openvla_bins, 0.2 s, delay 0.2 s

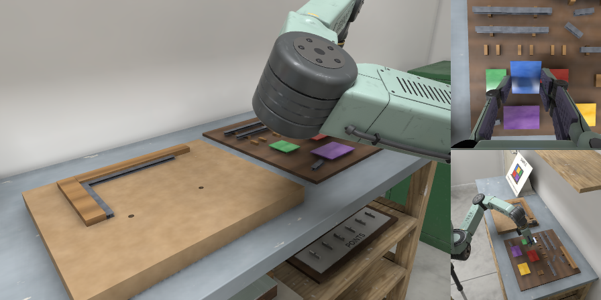R 187 -99 783, -16 77 62, 78 -29 56, 47. Base. Camera 313, -3 -92 -39

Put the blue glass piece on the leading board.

96 138 107 123 125 132 81 128 128 128
